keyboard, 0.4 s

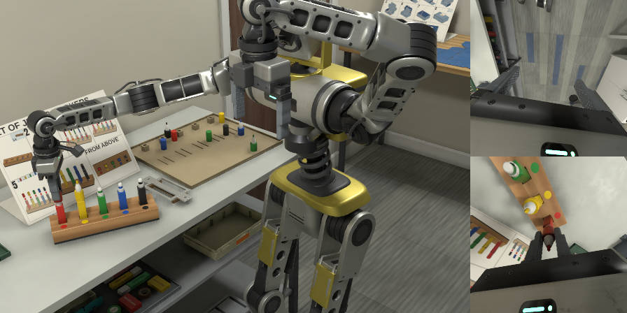R -522 796 1316, 0 100 0, 11 0 -99, 24. L 28 419 917, 0 100 0, 61 0 -79, 110. Base. Camera 935, -2 47 88, 100 4 0

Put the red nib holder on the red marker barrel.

R> f7 e16 x24
